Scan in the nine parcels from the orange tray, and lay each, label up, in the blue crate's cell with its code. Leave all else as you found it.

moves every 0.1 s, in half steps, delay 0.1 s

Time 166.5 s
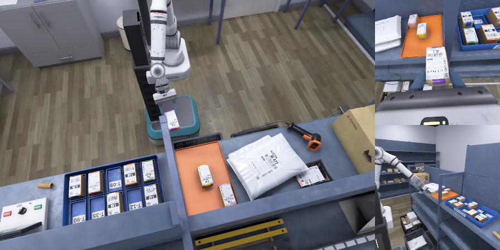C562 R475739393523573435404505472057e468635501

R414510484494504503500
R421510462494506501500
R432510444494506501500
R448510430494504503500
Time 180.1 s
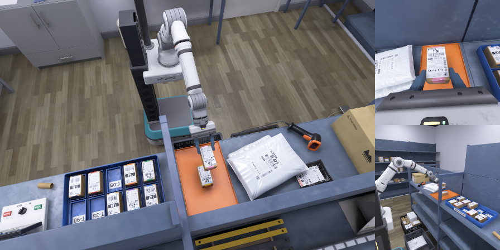C562 R519731344519569430403501475057e483653468

R447468596502498502500
R447474598504498501500
R447478598
R445484596504500499500
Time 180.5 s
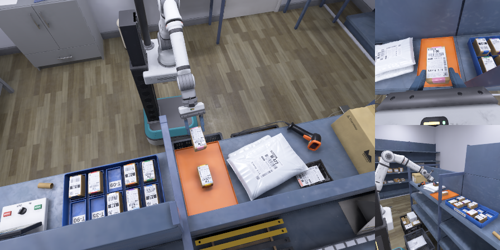C562 R507724365520570432404501474057e476640486

R442490593
R441496583
R441500573
R435506561
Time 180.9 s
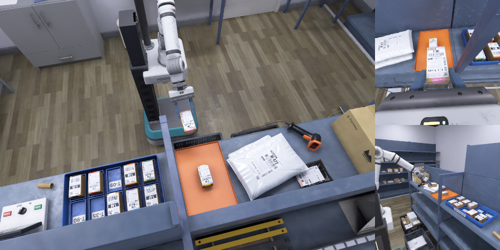C562 R495722385520571433404502474057e470634505

R429510550498500502500
R420514531498502502500
R413518514498502500500
R412520492496502501500
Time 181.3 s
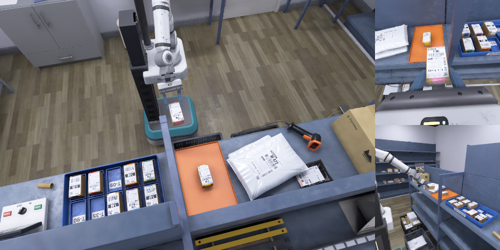C562 R481724396519571432403501474057e466632515

R413520476
R423518462496502503500
R436516454
R447514448498504500500
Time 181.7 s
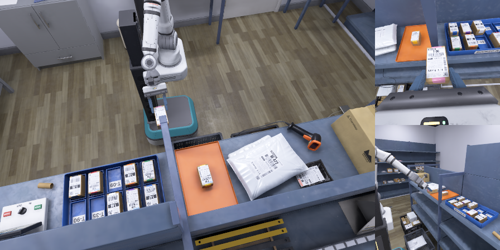C562 R462728392518570431403501475057e463633508

R452514443
R459514438498502500500
R464514431496500501500
R468514418
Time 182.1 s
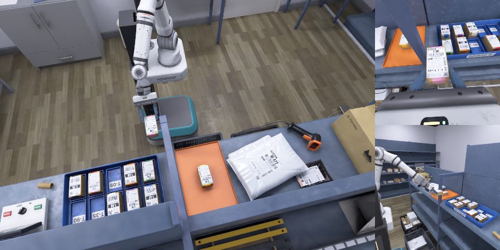C562 R452732380517569430403500477057e459636495

R470516406
R477516396498502498500
R482516391
R490516390
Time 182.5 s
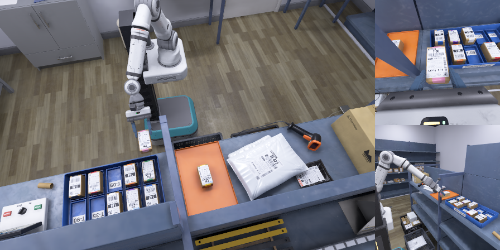C562 R446736361517569429403500477057e454644479

R494516388
R496516387
R498516387
R501514386496500501500
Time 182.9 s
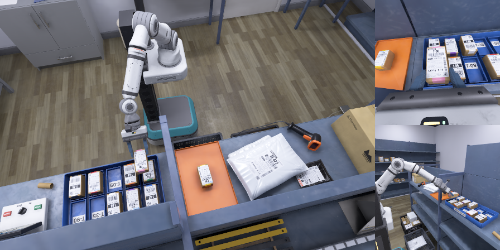C562 R443740337517568429403500477057e451658461

R503514386
R504514390
R505514394498500498500
R505510410
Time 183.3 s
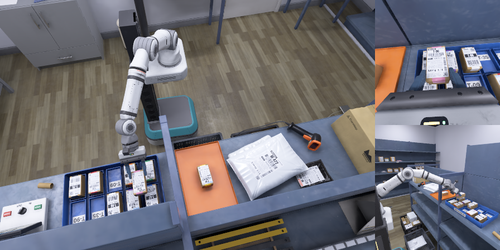C562 R443744313517568429403500477057e450678444

R505506430
R501500459
hold
hold
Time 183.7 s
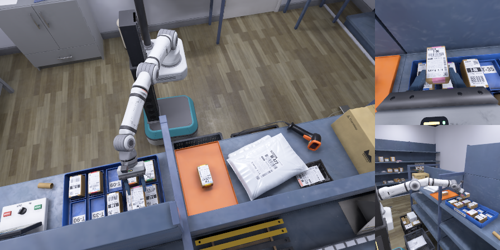C562 R444747298517568428403500477057e449704432

hold
hold
B497500500
B492500500
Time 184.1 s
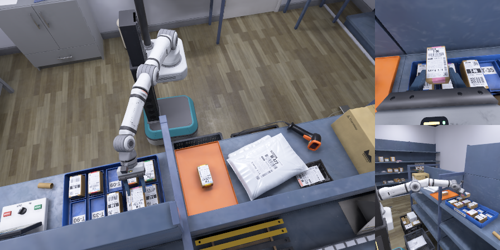C562 R443746298517567428403500477057e449704432

B486500500
B479500500
B473500500
B468500500
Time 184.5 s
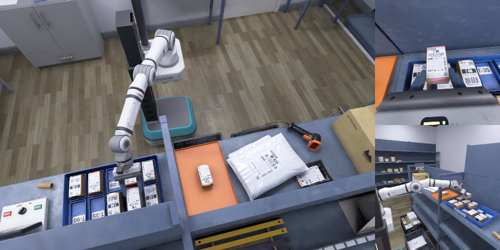C562 R438746297517567428403500477057e444704431

R500500500 B463500500
B458500500
B455500500
B453500499
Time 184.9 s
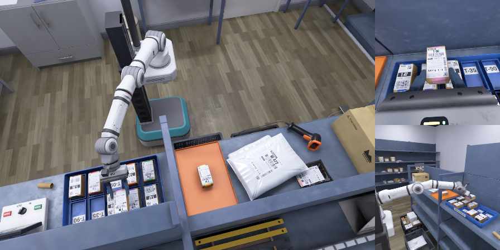C562 R423746295517567428403500477057e429704429

B452500499
B451500499
B451500499
B453500499
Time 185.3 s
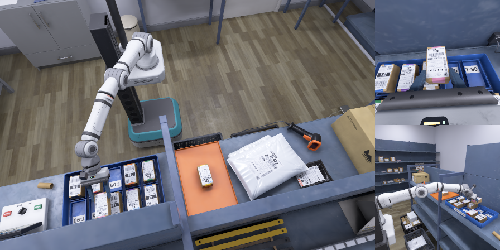C562 R403746291517567428403500477057e409704425

B456500499
B459500499
B463500499
B468500499
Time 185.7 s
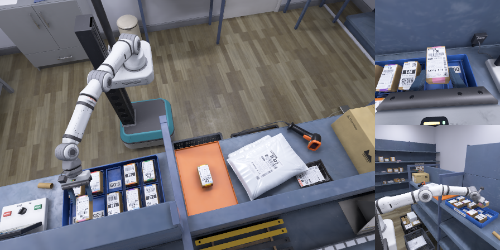C562 R384746288517567428403500477057e390704422

B474500499
B480500499
B486500499
hold
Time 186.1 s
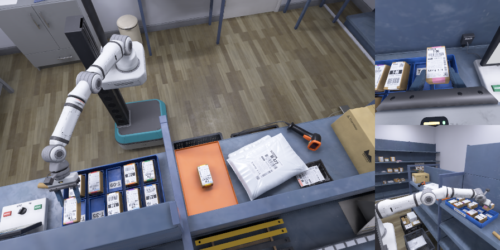C562 R372746286517567428403500477057e378704420

hold
hold
hold
hold
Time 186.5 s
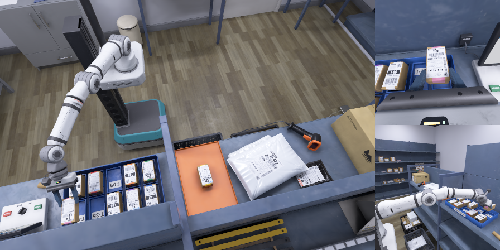C562 R371746286517567428403500477057e377704420

hold
R498520500 B500500500
R494542499
R491560497498502500500
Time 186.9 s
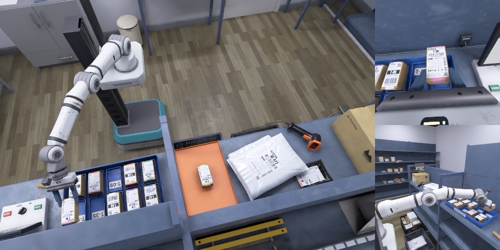C562 R371748286517567428403500477057e377704420

R493562497
R496560499
R496554501
R500540500
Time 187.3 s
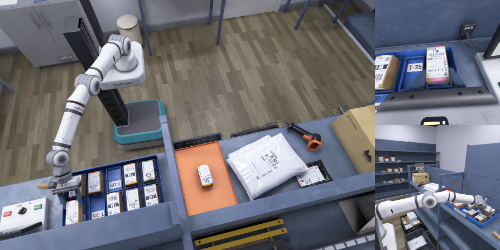C562 R369761286517567428403500478057e376709419

R502522500
R502510500
hold
hold
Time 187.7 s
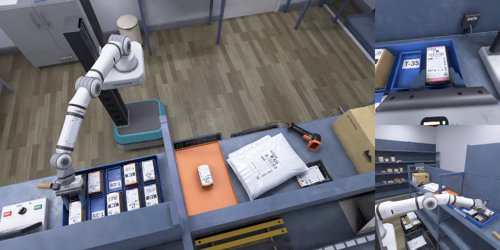C562 R369767285517567427403500478057e376711418

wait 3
R500502502
hold
hold
R500498500500500500500
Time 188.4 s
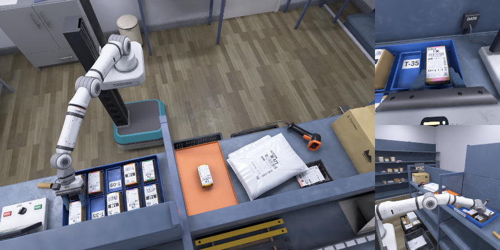C562 R369767286517567427402500478057e376711419

hold
hold
hold
R500500500500500500511
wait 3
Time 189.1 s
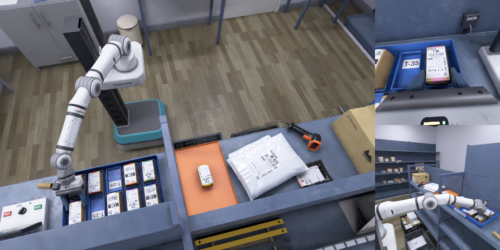C562 R369767286517567427402500478068e376711418

R500498502
R499486508
R497468519
R504444538
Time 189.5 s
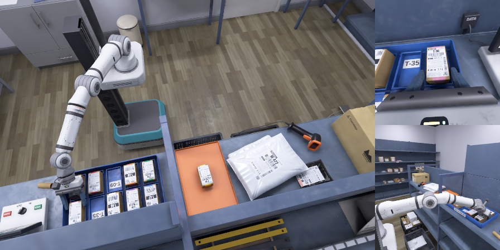C562 R369765287517567427402500478068e376709419

R519430556502498502500
R540430568
R555442574
R565454576502500500500
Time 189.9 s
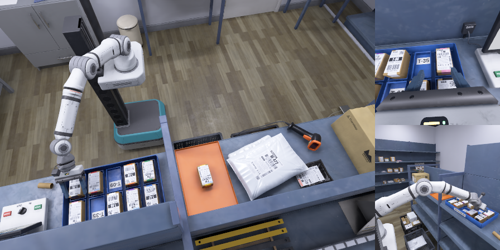C562 R375752299517567428403500477068e378686427

R571458575504500499500
R573462575
R575464575504500501500
R577468574
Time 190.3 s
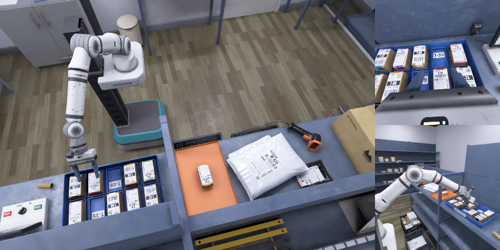C562 R389743315517568429403500477068e386666440

R581472574504498501500
R583478573
R585480571504498499500
R586482569506500499500
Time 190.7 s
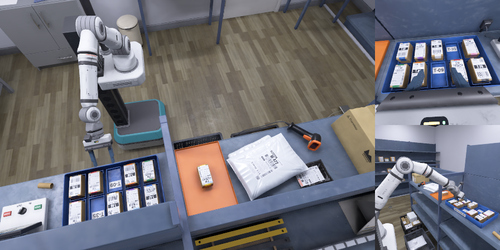C562 R407737330516570430403500477068e394653452

R588484567506500501500
R591484562506498501500
R593486562
R592492564504500499500
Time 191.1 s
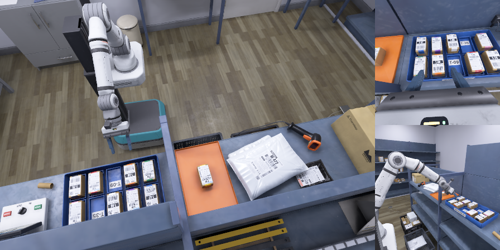C562 R426733344517572433403500476068e401646463

R590498566504500499500
R586502567
R580506568502500500500
R575508563
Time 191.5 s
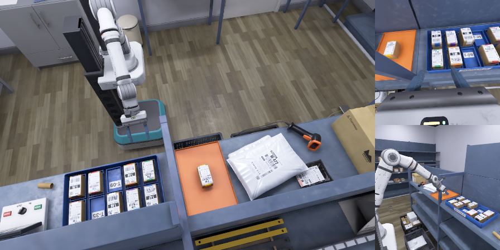C562 R445733358517573434403500476068e408642472

R570508557
R570512553502500500500
R571512551
R577512548
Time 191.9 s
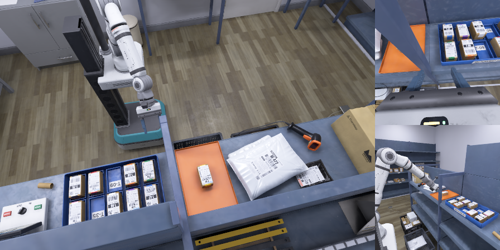C562 R460735370516574435403500476068e413640477

R582514543
R591518534502500500500
R595520523
R590522505
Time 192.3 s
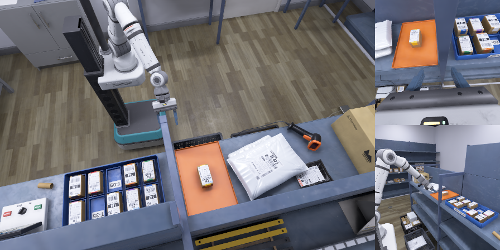C562 R478738379516574435403500476068e420642479

R581520489
R568520472
R561518462
R553516455
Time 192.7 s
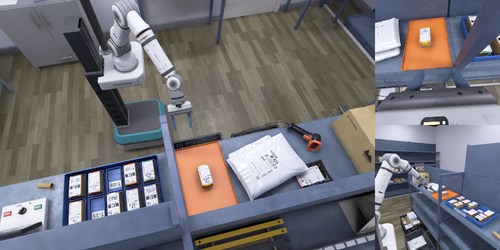C562 R494743375516575435403500476068e431648473

R548516449
R545516444502498500500
R544518436
R545518428
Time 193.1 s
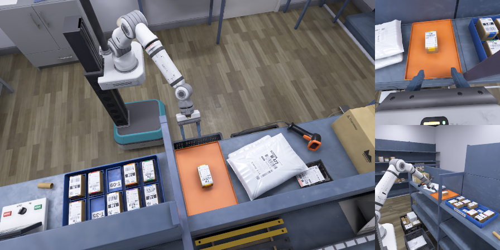C562 R505746364516575436403500476068e439658465

R544518424
R543518418
R542520412500500500500
R533520419
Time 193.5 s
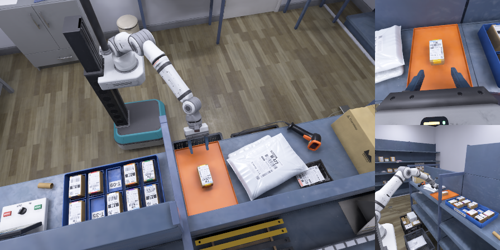C562 R514750347516576437403500476068e447673453

R526516435500498500500
R514506463
hold
R500498498
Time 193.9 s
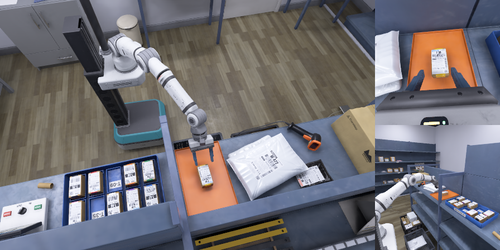C562 R519754336516576437403500475068e451691444

hold
hold
R497506494
R494514487
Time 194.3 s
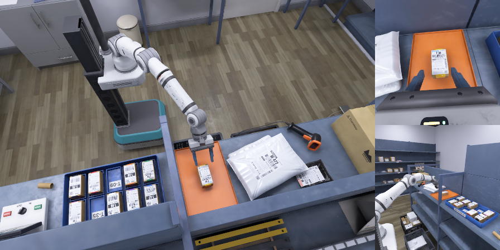C562 R519754336517576437403500475068e451691444

R494528479
R498540476498502500500
R503544479
R505544481
